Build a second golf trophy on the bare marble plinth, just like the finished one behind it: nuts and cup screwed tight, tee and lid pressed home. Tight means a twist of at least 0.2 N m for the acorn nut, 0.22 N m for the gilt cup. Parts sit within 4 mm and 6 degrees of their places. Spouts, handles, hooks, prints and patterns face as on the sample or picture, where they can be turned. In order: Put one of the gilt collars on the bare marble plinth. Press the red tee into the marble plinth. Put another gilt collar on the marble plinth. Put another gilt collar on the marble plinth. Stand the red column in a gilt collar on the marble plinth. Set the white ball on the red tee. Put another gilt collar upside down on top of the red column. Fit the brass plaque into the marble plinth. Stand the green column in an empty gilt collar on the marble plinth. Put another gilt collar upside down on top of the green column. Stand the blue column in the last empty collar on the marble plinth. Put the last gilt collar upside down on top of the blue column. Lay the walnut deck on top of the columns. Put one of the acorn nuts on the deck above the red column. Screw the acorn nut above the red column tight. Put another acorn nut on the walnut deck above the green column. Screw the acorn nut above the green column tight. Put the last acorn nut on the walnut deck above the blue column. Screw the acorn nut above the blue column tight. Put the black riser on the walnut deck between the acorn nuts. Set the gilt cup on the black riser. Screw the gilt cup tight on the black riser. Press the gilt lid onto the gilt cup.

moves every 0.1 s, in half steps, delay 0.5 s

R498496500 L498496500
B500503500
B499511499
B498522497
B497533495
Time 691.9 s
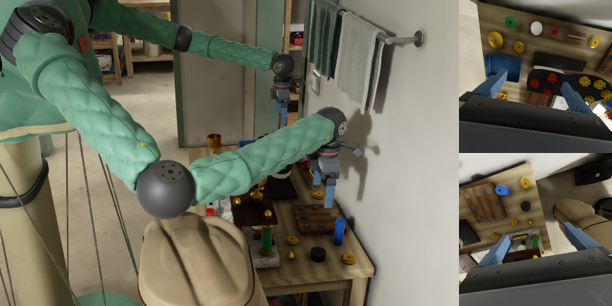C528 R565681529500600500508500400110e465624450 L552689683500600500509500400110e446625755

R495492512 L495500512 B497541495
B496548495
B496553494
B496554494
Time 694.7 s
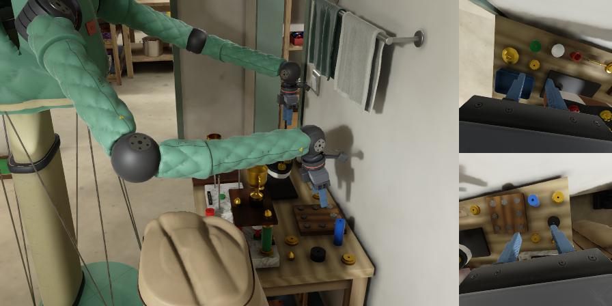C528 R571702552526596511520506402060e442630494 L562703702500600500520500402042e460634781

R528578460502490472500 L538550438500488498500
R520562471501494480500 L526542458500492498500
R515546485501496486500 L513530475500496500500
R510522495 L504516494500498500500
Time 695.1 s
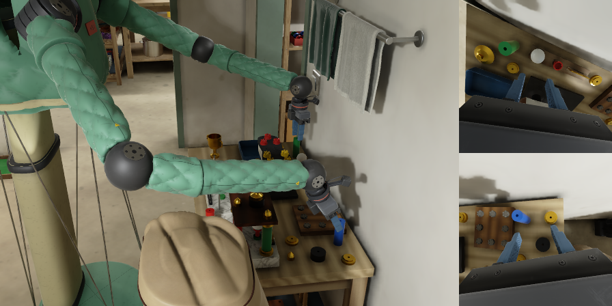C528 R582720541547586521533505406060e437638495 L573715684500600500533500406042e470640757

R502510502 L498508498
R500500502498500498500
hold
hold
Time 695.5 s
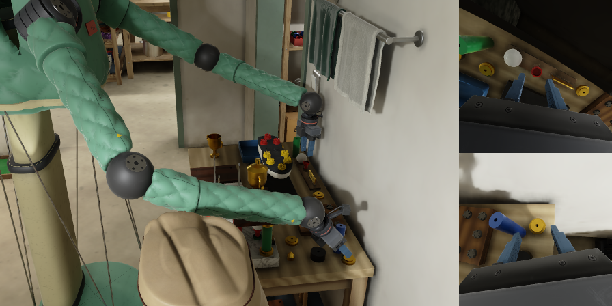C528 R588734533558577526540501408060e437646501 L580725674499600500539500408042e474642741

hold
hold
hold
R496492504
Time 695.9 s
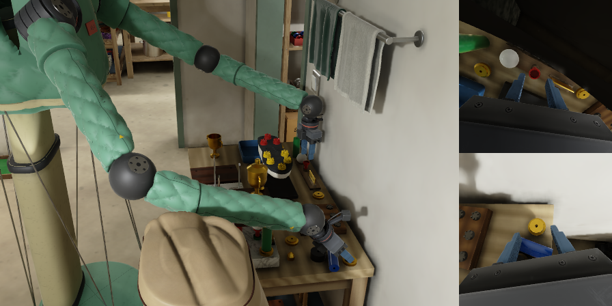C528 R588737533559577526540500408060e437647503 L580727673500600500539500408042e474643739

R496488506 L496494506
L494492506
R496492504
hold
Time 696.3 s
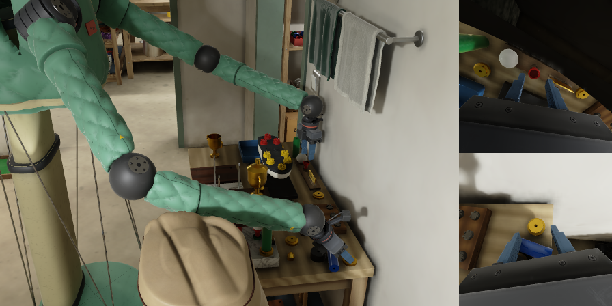C528 R588737533559577525540500408060e437647503 L580727673500600500539500408042e474643739

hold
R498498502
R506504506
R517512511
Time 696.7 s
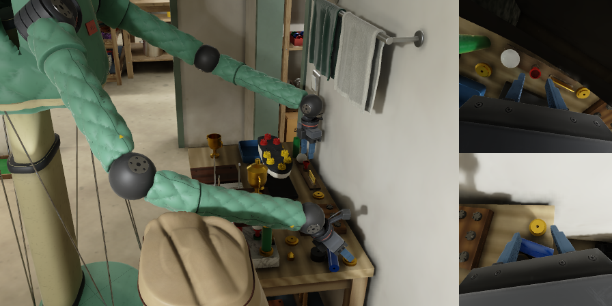C528 R588736534559577525540500408060e437647502 L579726674500600500539500408042e473643740

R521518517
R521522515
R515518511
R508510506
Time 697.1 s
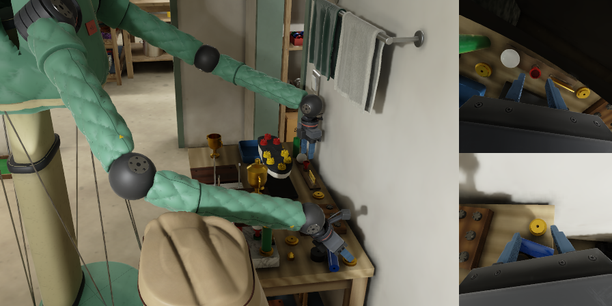C528 R588736534559577525540500408060e437647503 L579726673500600500539500408042e474643740

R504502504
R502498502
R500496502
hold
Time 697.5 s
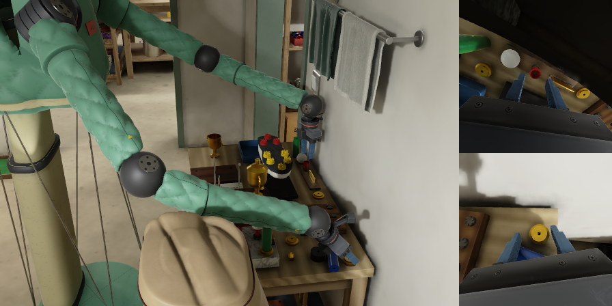C528 R594742537559577526540500408060e443650511 L580726674500600500539500408042e474643740

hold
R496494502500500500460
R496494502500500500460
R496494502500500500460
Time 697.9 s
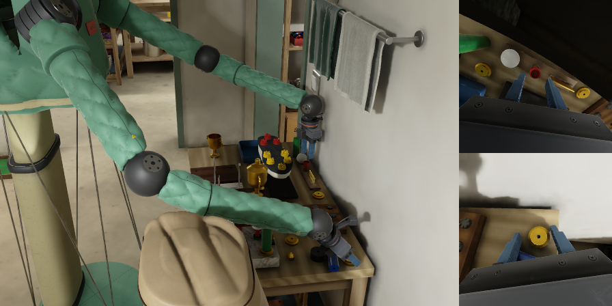C528 R595743537559577526540500408060e444651513 L579726674500600500539500408042e473643740

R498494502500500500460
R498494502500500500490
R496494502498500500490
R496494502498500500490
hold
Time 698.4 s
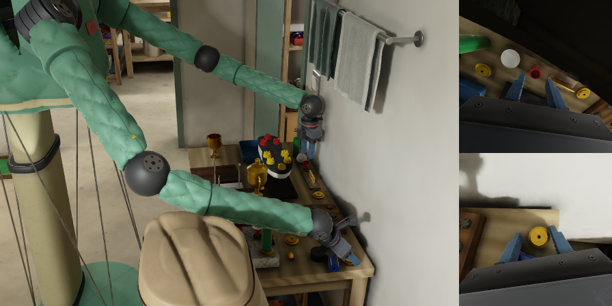C528 R595744537559577526540500408046e444651513 L580726674500600500539500408042e474643740

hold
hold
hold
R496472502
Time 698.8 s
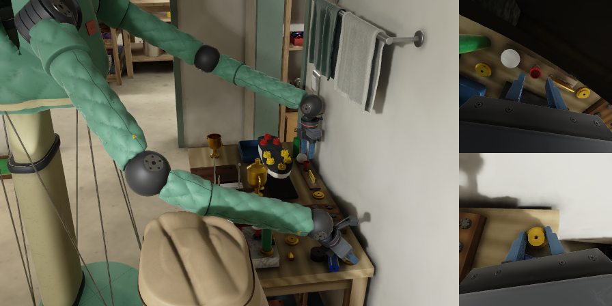C528 R595744537559577526540500408039e445651513 L579726674500600500539500408042e474643740

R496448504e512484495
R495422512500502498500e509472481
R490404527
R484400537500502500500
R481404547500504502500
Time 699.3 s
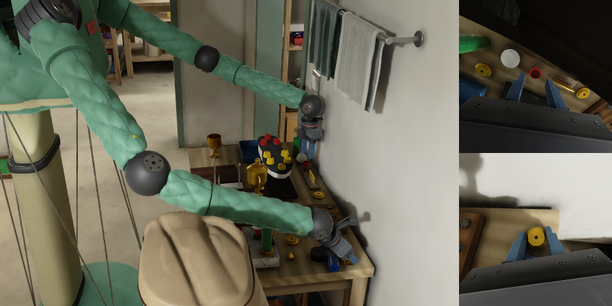C528 R595743537559577526540500408039e445651513 L580726674500600500539500408042e474643740

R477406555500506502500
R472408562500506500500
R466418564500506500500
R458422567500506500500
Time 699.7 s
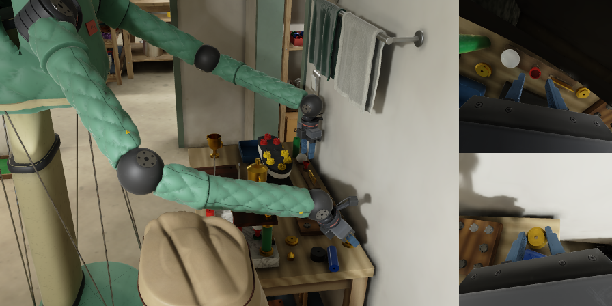C528 R593724542560577524538499408039e441642502 L579726674500600500539500408042e473642740

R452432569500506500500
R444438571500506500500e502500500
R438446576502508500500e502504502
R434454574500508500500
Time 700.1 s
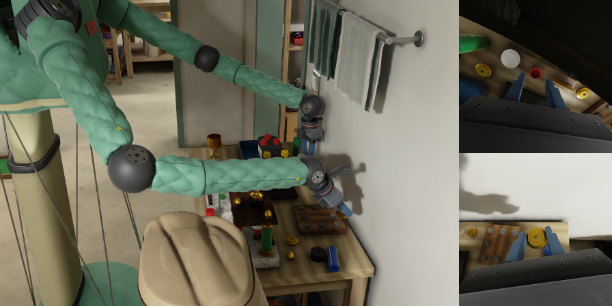C528 R589707553560577522534499406039e439639497 L580726674500600500539500408042e473643740

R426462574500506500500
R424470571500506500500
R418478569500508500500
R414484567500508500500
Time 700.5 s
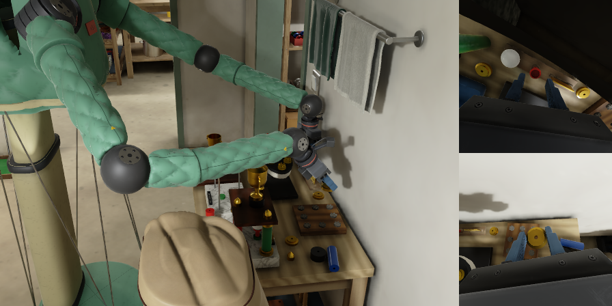C528 R577692569562577518528500404039e435637493 L579726674500600500539500408042e474643740

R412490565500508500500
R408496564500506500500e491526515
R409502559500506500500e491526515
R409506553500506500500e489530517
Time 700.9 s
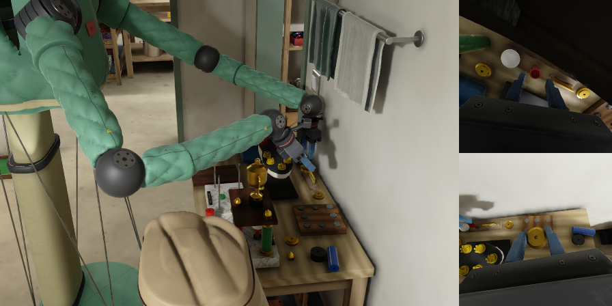C528 R563686583562577515524500403039e432639493 L579726674500600500539500408042e474643740

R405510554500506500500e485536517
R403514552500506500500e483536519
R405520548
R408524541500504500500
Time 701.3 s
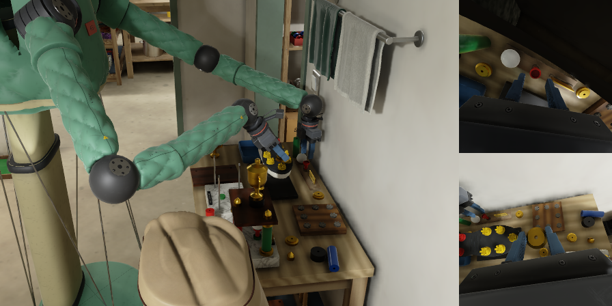C528 R544685597563577511518499402039e428644494 L579726674500600500539500408042e474643740

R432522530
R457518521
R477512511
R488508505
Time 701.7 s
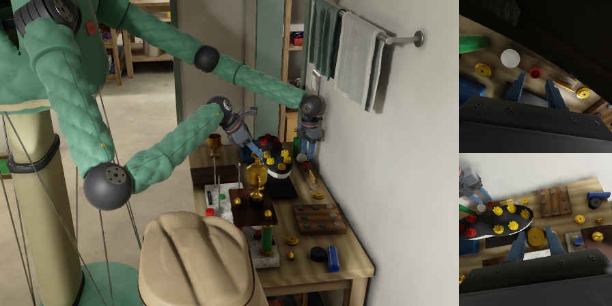C528 R524688608564577509514500401039e423650496 L579726674500600500539500408042e474643740

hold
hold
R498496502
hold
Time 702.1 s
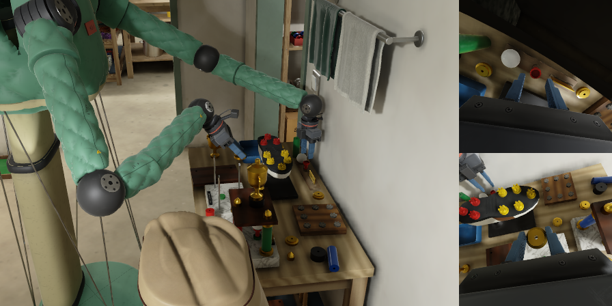C528 R511693614564577508512500401039e418657498 L579726674500600500539500408042e474643739

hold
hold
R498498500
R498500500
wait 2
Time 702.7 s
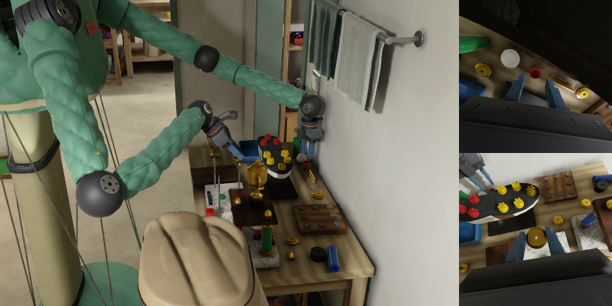C528 R511694614564577508513500401039e417657498 L579726674500600500539500408042e474643739

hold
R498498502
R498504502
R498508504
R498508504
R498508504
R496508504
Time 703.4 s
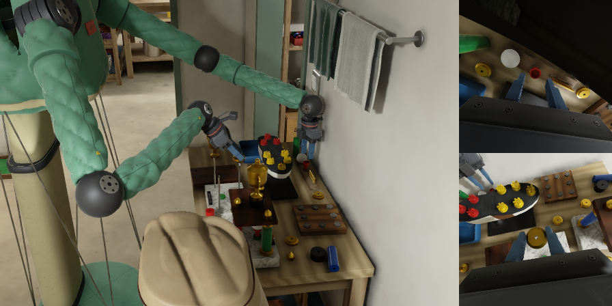C528 R511694614564577508513500401039e417657498 L579726674500600500539500408042e474643739

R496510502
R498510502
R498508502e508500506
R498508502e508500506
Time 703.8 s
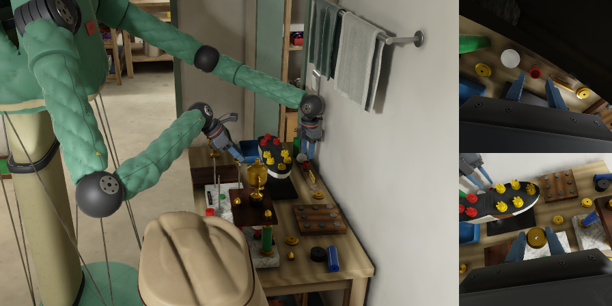C528 R511696614564577508513500401039e417658499 L579726674500600500539500408042e474643739

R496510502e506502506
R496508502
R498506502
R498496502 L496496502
